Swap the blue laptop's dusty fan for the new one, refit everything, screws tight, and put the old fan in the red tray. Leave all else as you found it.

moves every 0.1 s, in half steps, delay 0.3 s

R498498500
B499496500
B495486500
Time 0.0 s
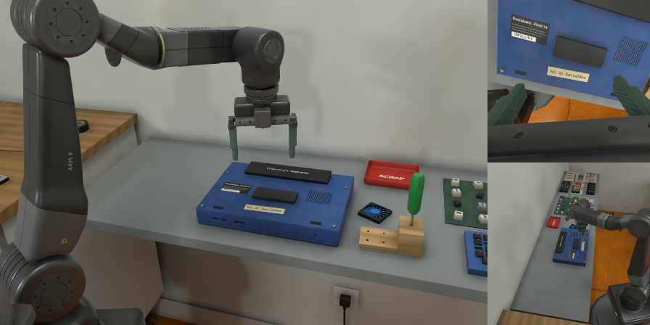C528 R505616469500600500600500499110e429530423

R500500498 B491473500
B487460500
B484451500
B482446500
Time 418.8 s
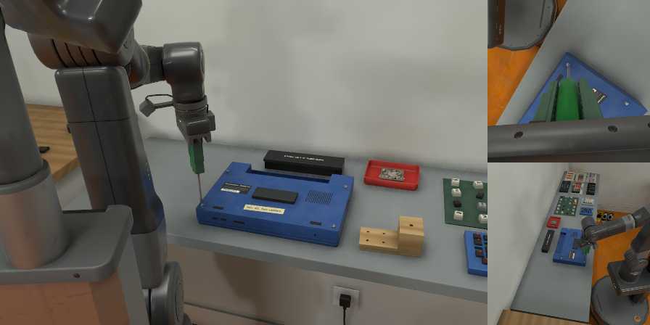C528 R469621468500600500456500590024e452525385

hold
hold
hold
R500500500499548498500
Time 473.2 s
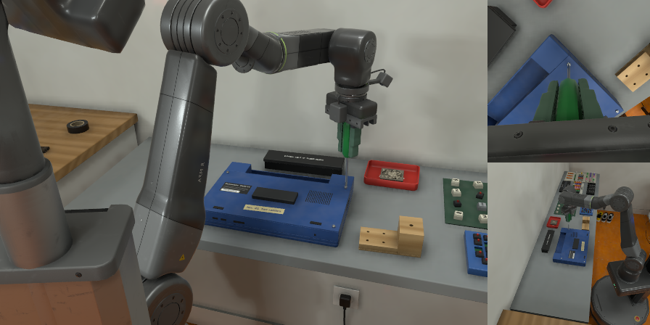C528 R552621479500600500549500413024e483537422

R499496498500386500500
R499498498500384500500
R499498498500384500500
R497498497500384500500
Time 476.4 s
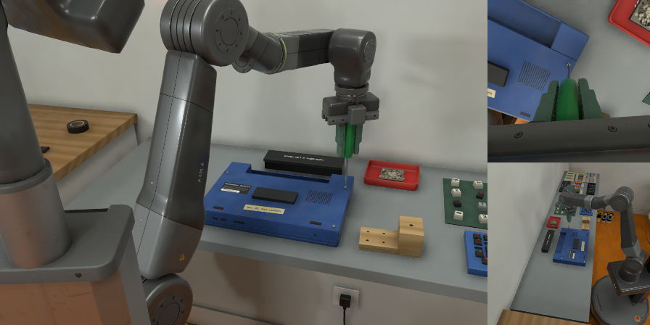C528 R552621479500600500600500508024e483537422

R499498498502610500500
R499496498502598500500
R498494500500536500500
R498490500500468500500
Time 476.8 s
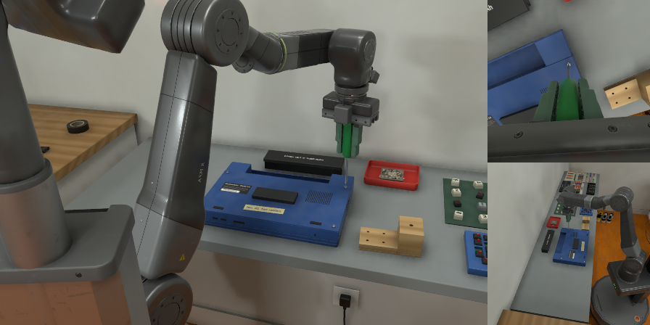C528 R552621479500600500573500431024e483537423

R496492499500420500500
R497494497500394500500
R497496497500386500500
R499498498500384500500
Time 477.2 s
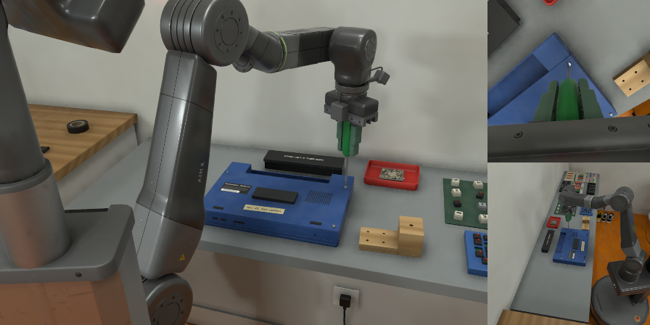C528 R552620479500600500566500425024e483537422

R499498498500384500500
R499498498500384500500
R499498498500384500500
R498498500500384500500
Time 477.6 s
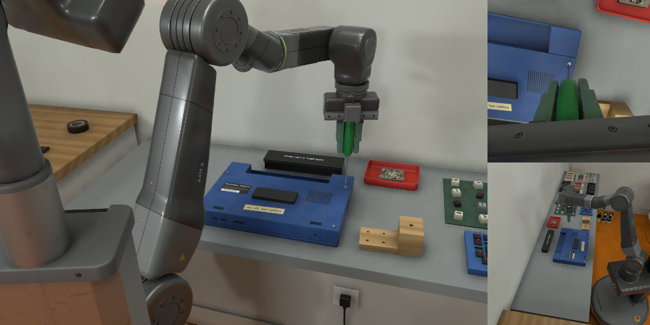C528 R552620479500600500600500503024e483537422

R498498500502384500500
R499498498502382500500
R499500498500382498500
R498502500500384498500
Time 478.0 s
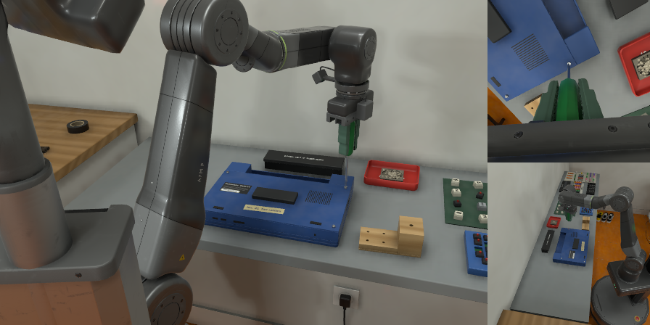C528 R552620479500600499561501579024e483537422

R496502501500384500500
R496502499500392500500
R499502496500434500500
R504504493500478500500
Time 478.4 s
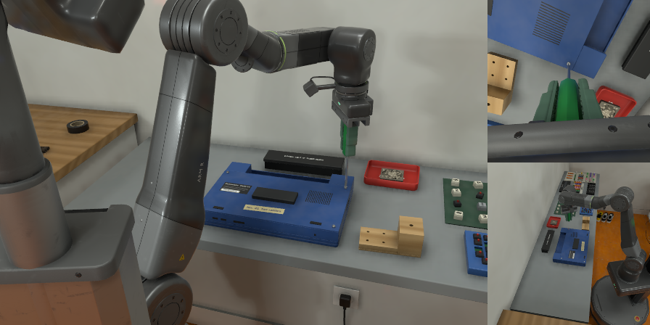C528 R552621479500600500476500597024e483537422

R503504495500496500500
hold
hold
R499500498499548498500
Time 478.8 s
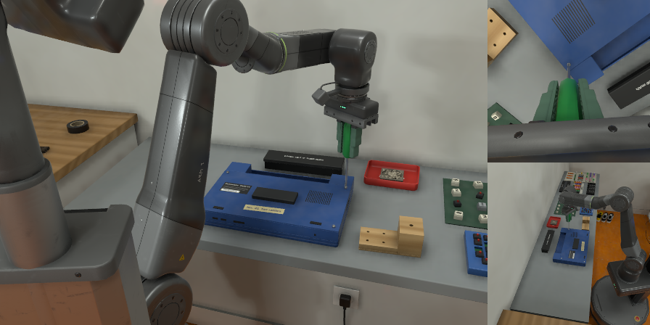C528 R552622479499600500439499579024e483537422

R496500499499594498500
R498500500498610500500
R498500500498610500500
R498500500500610500500
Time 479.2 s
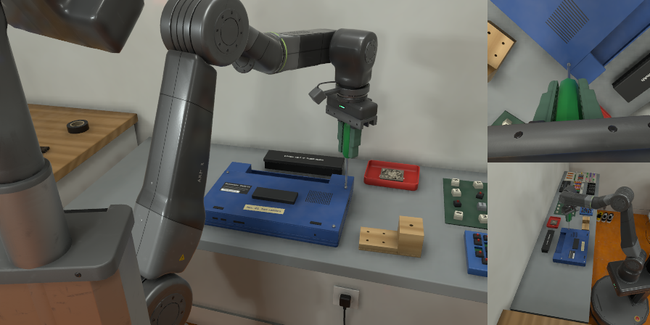C528 R552622479499600500451499587024e484537422

R498500500500610500500
R498500500500610500500
R498500500498610500500
R496500499500608500500
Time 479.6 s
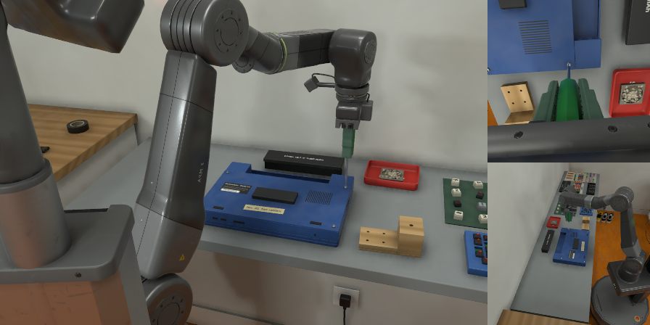C528 R552622479500600500542500591024e483537422

R499500498500608500500
R498500500500610500500
R498498500500610500500
R498498500500610500500
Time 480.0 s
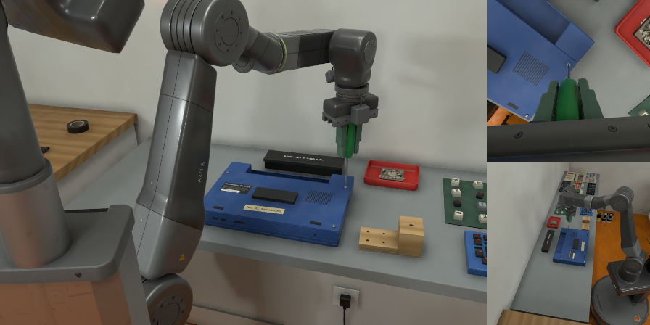C528 R552622479500600500592500539024e483537422

R498498500500610500500
R498498500500610500500
R498496500500598500500
R499494498502536500500
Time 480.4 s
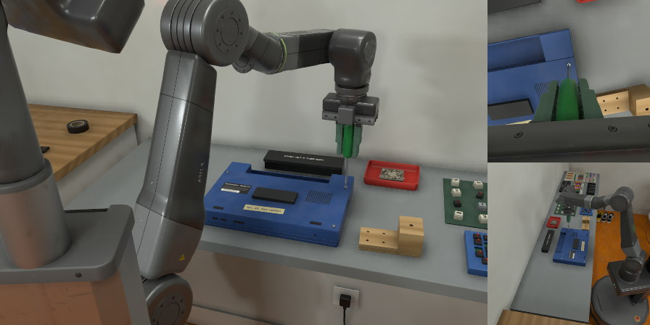C528 R552622479500600500585500448024e483537423

R497490497502468500500
R496492499500420500500
R498494500500394500500
R499496498500386500500
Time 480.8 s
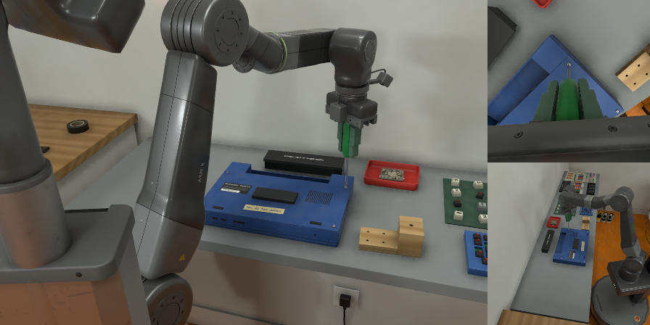C528 R552621479500600500554500416024e483537422

R499498498500384500500
R497498497500384498500
R497498497500384498500
R499498498500384500500
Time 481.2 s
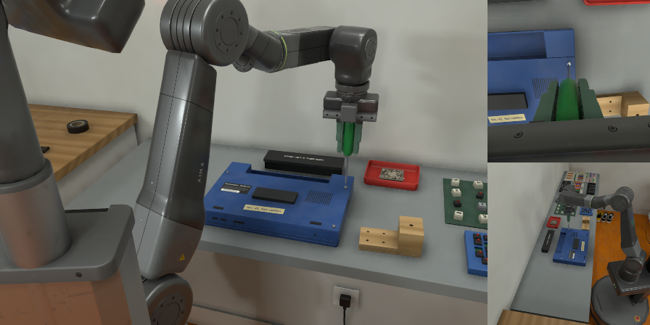C528 R552620479499600500598501480024e483537422

R498498500500384500500
R498498500500382500500
R499498498500382500500
R498500500500384500500
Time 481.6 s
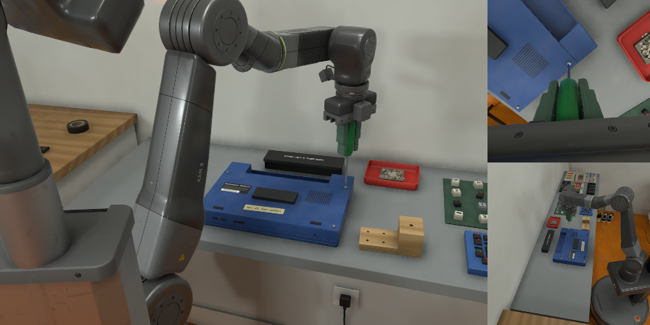C528 R552620479500600500584500555024e483536422

R498500500500384500500
R496502499500384500500
R496502499502392500500
R501504496502432500500
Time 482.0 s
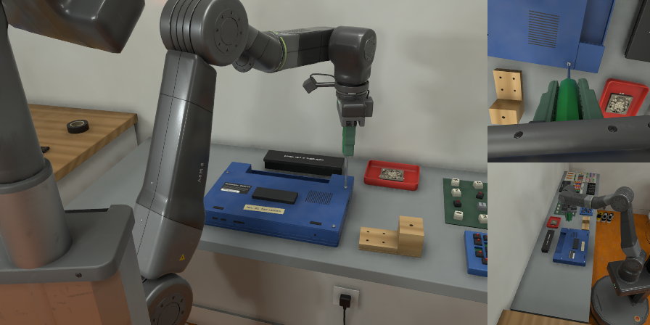C528 R552620479500600500498500600024e483537422

R504504493
hold
R501500496499500498500
hold
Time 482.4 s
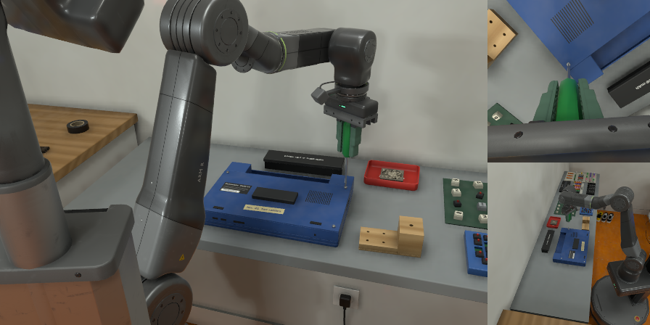C528 R552621479500600500439500579024e483537422

hold
R499500498499548498500
R496500499498594500500
R498500501498610500500
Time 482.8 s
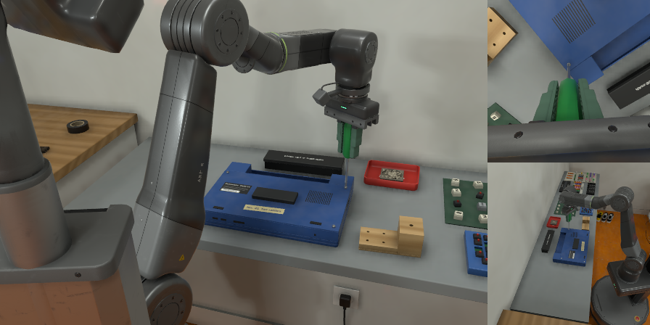C528 R552622479499600501439499579024e484537422

R498500500498610500500
R498500500498610500500
R496500499500610500500
R496500499500610500500
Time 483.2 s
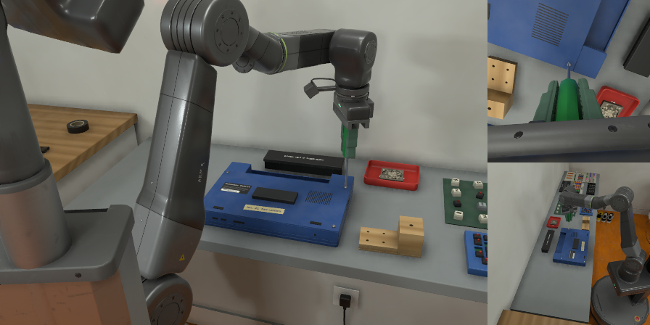C528 R552622479500600500491500600024e484537422

R496500499500610500500
R498500500500610500500
R498500500500608500500
R498500500500608500500
